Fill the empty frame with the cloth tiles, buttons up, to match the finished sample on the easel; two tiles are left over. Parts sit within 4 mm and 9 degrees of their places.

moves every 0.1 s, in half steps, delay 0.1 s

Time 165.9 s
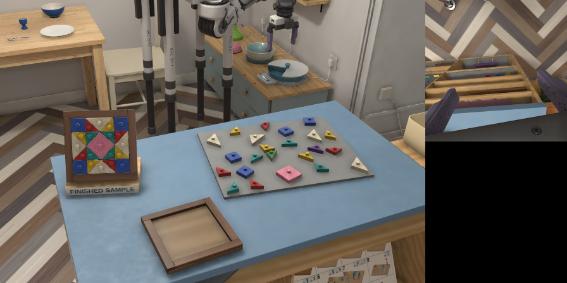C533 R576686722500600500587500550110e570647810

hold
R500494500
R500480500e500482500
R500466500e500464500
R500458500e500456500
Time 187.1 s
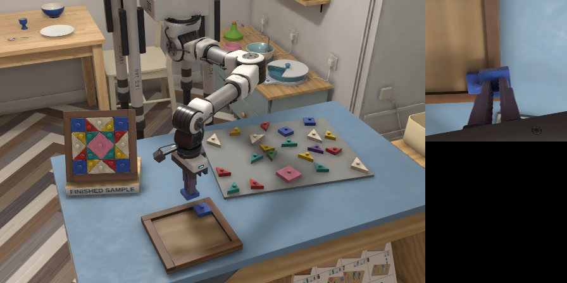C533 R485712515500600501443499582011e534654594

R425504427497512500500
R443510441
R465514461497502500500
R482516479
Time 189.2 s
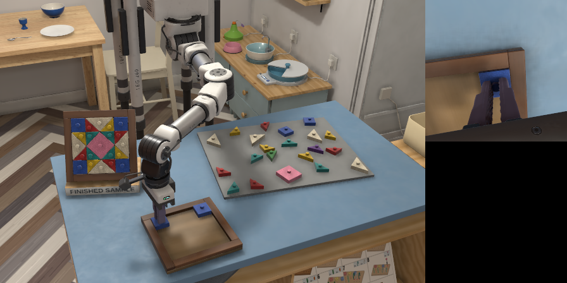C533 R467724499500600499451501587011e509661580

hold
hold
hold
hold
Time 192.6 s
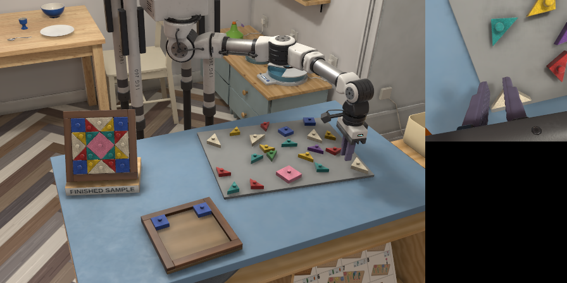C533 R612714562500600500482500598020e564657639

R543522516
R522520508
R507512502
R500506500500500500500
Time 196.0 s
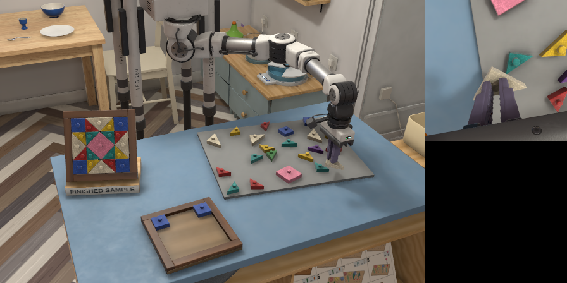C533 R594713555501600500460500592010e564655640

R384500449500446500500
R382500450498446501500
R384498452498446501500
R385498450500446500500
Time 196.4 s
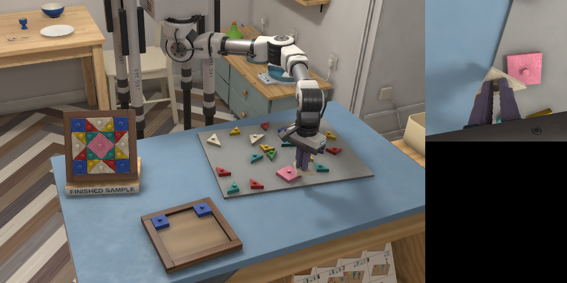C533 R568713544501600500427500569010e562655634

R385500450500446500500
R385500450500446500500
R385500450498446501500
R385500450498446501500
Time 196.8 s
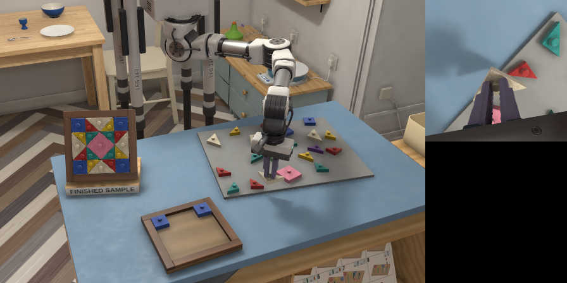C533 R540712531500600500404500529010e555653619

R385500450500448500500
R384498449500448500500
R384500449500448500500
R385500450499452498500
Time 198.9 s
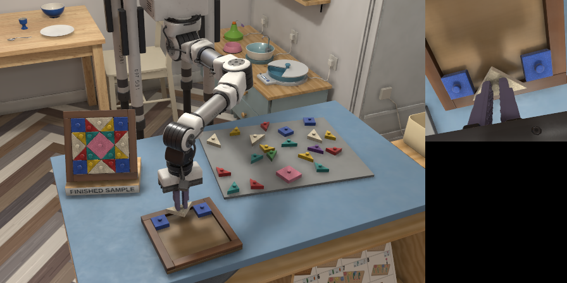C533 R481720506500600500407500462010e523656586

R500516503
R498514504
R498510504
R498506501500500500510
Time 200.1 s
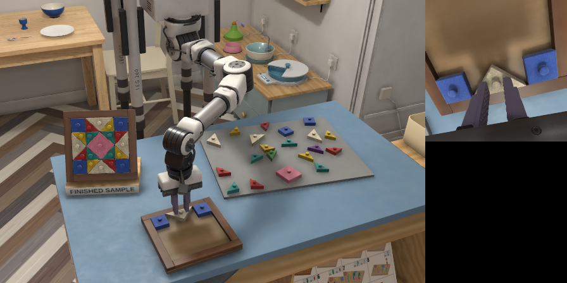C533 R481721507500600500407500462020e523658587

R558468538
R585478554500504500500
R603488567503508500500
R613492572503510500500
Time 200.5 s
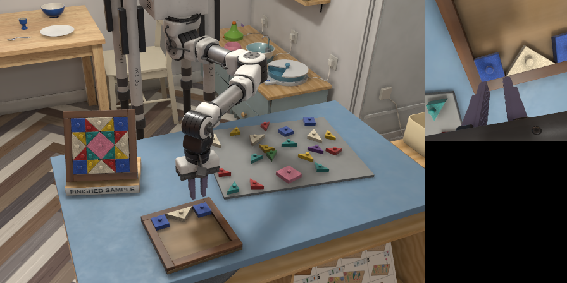C533 R496715516500600499407500464020e535654595

R614496574500512500500
R613498575500512500500
R611498574501512502500
R613498572503512500500
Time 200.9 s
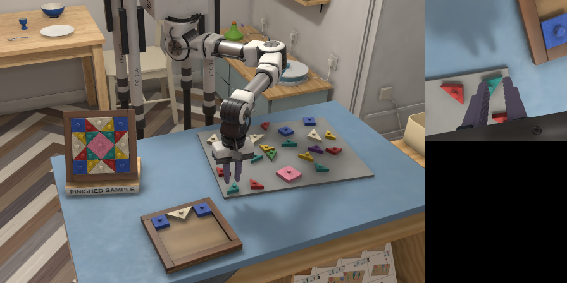C533 R521714532500600499404500472020e552652614

R613498572502514499500
R611498574500514500500e538504591
R614498574501512502500e531506589
R614498574503512500500e524506584
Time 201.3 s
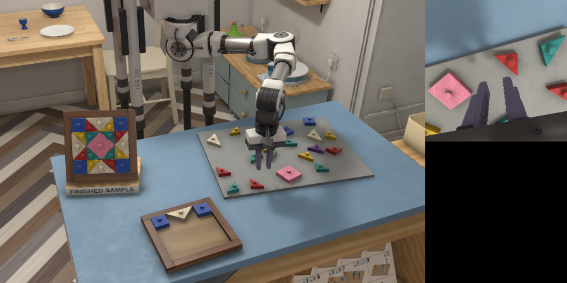C533 R545714548500600499402500482020e562652635

R613498572502512499500
R611500574500512500500
R611500574500512500500
R613500572500514500500
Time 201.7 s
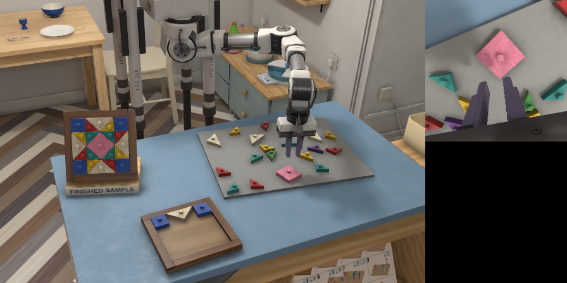C533 R570713564500600500400500491020e567653653

R613500572500512500500
R610504572502510499500
R605510569502508499500
R590516557
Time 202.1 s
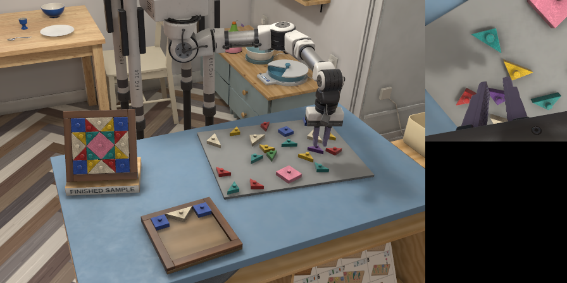C533 R595714580500600500400500500020e567654665

R569520544
R544522528
R523522515
R507514505
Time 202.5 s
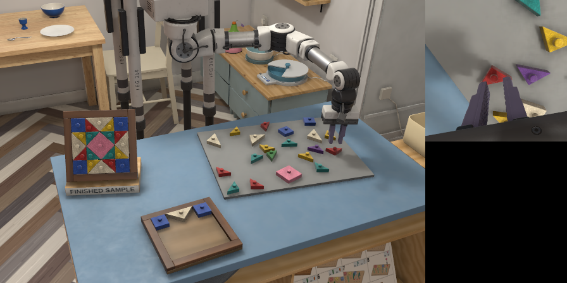C533 R608718588500600500400500501020e567656669

hold
hold
R500500500
R502502499
R500512497
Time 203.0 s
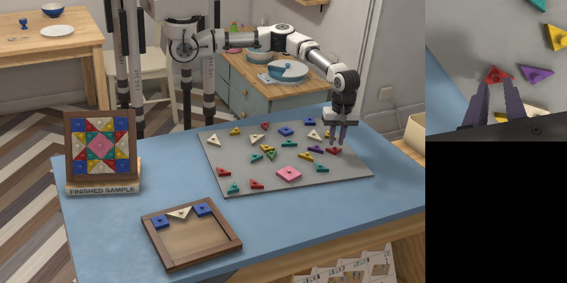C533 R608719589500600500400500501020e567657670

R498522494
R499524496
R500520497
R500512500
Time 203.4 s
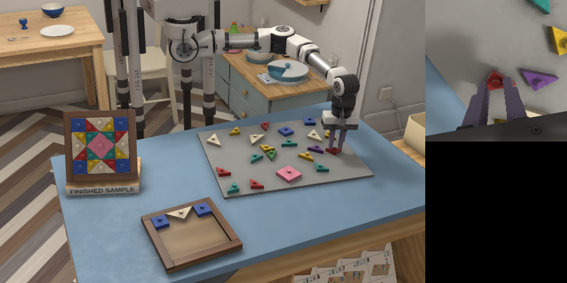C533 R608724588500600500400500501020e568660669

hold
hold
R500500500500500500479
hold
hold
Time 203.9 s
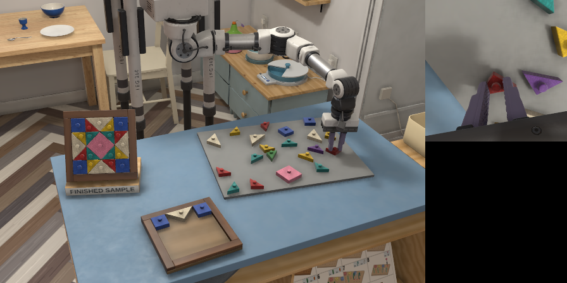C533 R608725588500600500400500501020e568660669

hold
hold
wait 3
R499478498
R493458495
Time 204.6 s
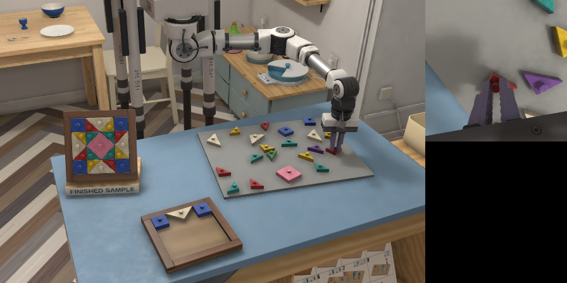C533 R608725588500600500400500501011e568660669

R476454484
R454462470500502500500
R428472451
R408482437500504500500
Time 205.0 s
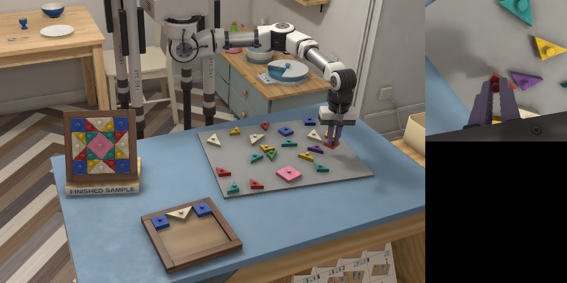C533 R603716584500600500400500502011e567655668

R395490428500508500500e499498459
R393496428501508502500
R393498428500508503500
R393498428498510501500
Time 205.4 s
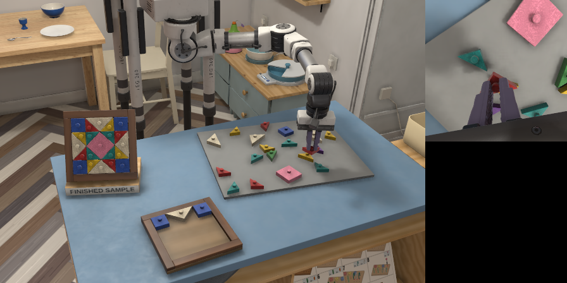C533 R581713570501600501400500506011e567654659

R391498430500510500500
R393500428500510500500
R393500428498510501500
R393500428498510501500
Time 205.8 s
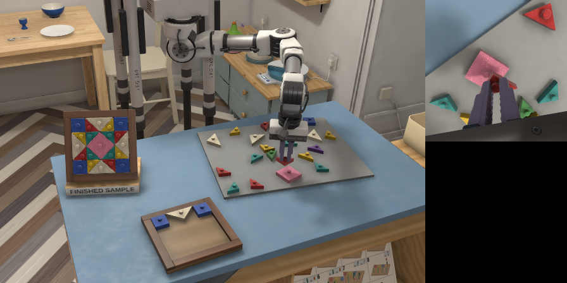C533 R557713554500600501401500513011e565653644

R393498428500510500500
R393498428500510500500
R393500428500512500500
R393500428500510500500
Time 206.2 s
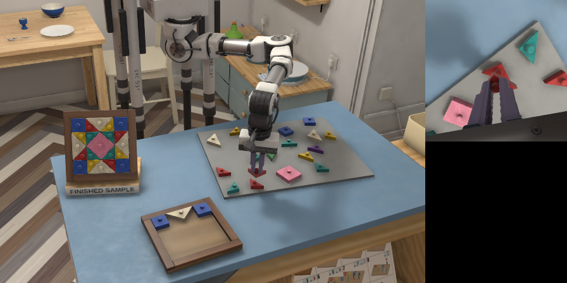C533 R534713538500600501402500521011e558652625

R393500428497510500500
R393500428497510500500
R393500428500510500500
R393500428500510500500
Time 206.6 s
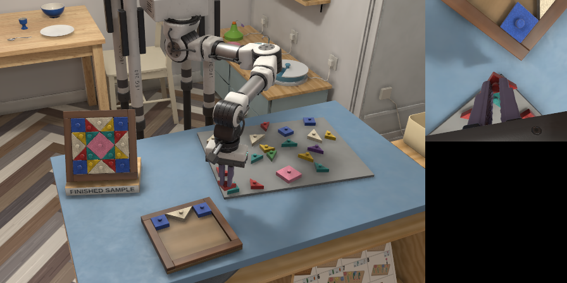C533 R507713521500600501404500529011e541653601

R397502430497508500500
R402504433497506500500
R416506443
R433508454
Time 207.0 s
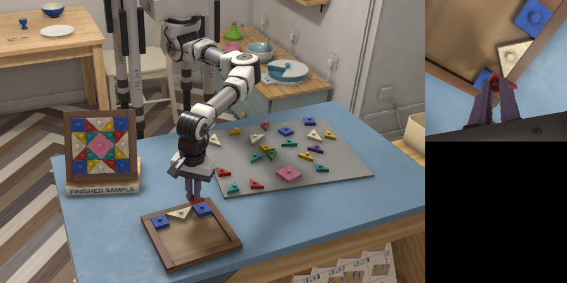C533 R487713508500600501406500534011e526654589

R457512471
R476514484
R491514492
R497512497
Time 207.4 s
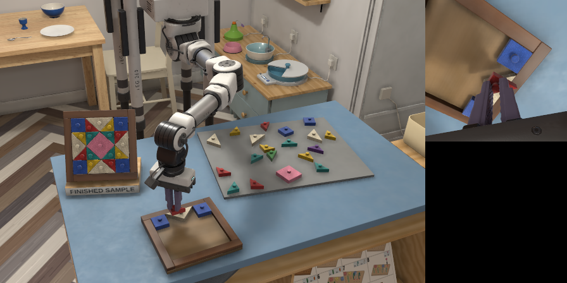C533 R477716501500600500406500534011e515656583

R502508499
R500506500
hold
hold
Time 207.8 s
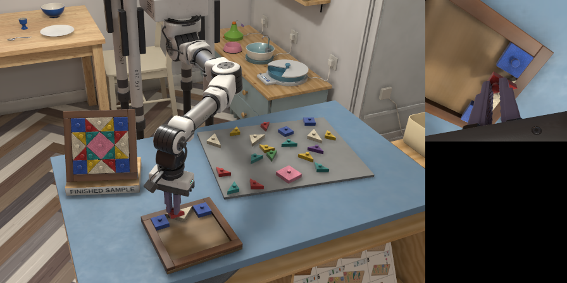C533 R476718500500600500406500535011e515657582

hold
R500510497500502500500
R499520496
R499522496
R499520498
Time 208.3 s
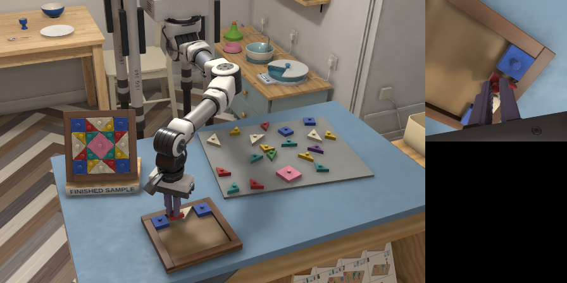C533 R476721500500600500406500535011e514659582

R497516503
R494512505
R495508504
R498506501500500500510
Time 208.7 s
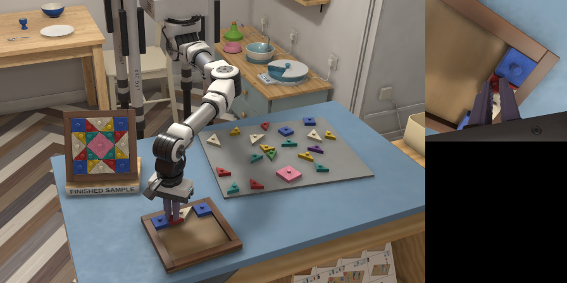C533 R475724500500600500406500535011e514660582

R500504500500500500509
hold
hold
hold
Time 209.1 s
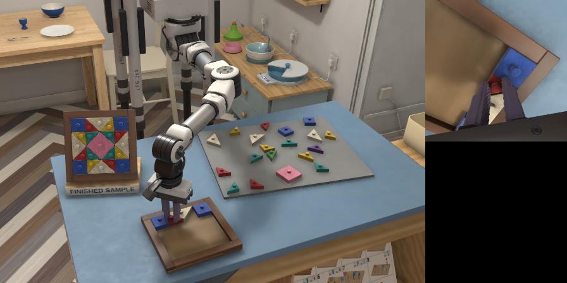C533 R475724500500600500406500535020e514660582

hold
R504482502
R509464508
R528458524
R549466543e564488533
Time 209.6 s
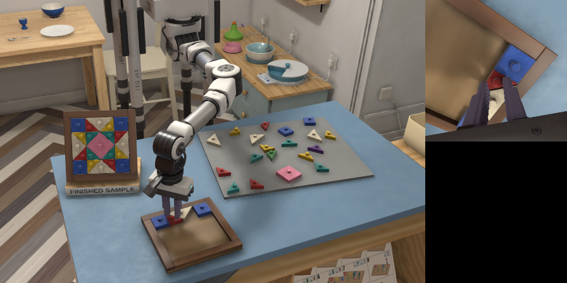C533 R477719502500600500407500536020e518657584

R576478562500502500500e590490555
R591486577501506502500
R598492585501508502500
R599494587503510500500
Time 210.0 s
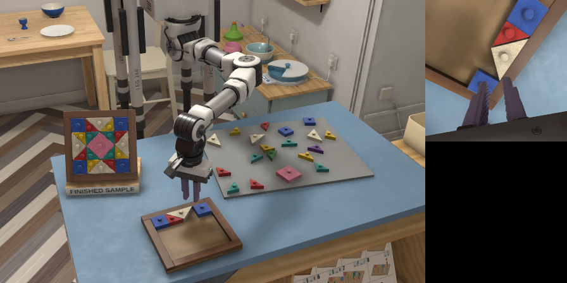C533 R491715513500600499407500537020e533655594

R600498585503512500500
R600498585501512502500
R600498585501512502500
R600500585502514499500
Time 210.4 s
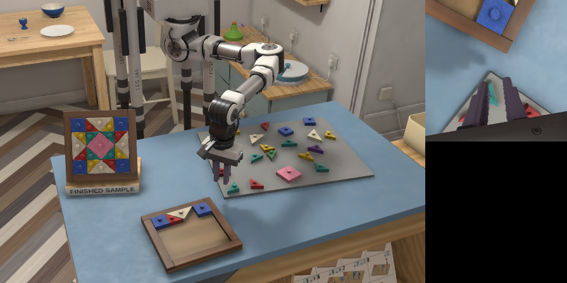C533 R513714532500600499411500545020e552653614

R599500584502514499500
R599498584503512500500e542506606
R600498585501512502500
R599500587501512502500
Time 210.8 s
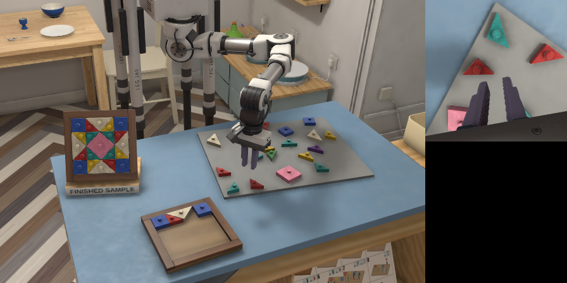C533 R535714550500600499415500553020e563653637

R598500585502512499500
R599498584502514499500
R599498584500514500500
R599498584501512502500
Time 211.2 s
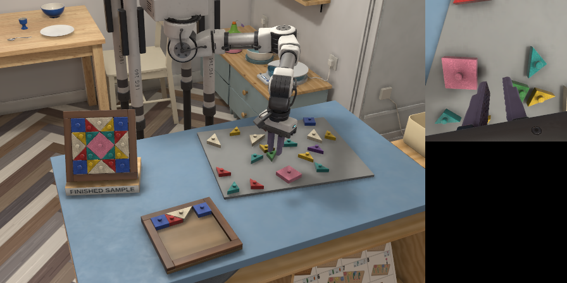C533 R556713569500600500421500561020e567654659

R599500584503512500500
R599500584502512499500
R599500584500510500500
R598502585500510500500
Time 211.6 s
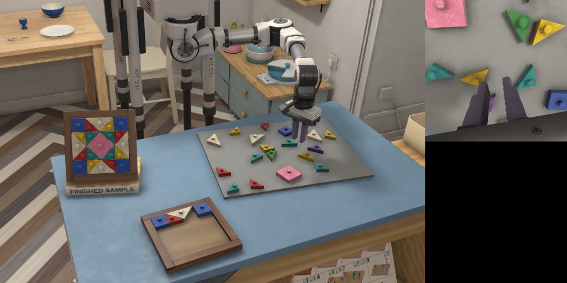C533 R578713588500600500427500569020e566654677

R595506582500508500500e490514550
R591510577502506499500
R578514565
R561518551
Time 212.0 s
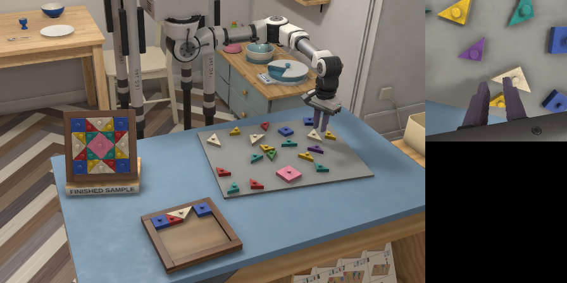C533 R599714606500600500432500573020e564656689

R537522532
R519522516
R508514506
hold
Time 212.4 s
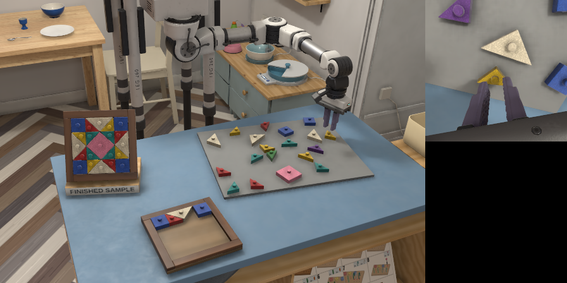C533 R608719613500600500432500573020e563659692

hold
hold
R499512496
R498526494
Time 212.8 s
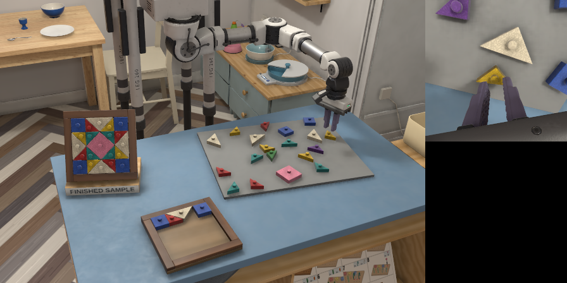C533 R609719614500600500432500573020e563659692

R497526497
R499518498
hold
hold
